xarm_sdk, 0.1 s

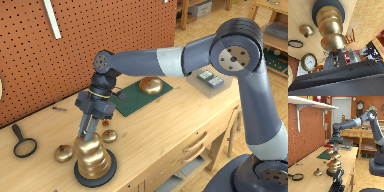R 463 376 193, -17 61 -77, -96 -28 -1, 17. Base. Camera 29 487 715, 58 -46 -67, -63 -77 -2
arm.set_servo_cartesian([462.8, 376.0, 192.8, -179.2, 39.7, -73.0])
arm.set_gripper_position(131)
base.move(0.0, 0.0, 0.0)

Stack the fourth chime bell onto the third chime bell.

arm.set_servo_cartesian([463.0, 376.1, 170.9, -179.1, 39.8, -73.0])
arm.set_gripper_position(0)
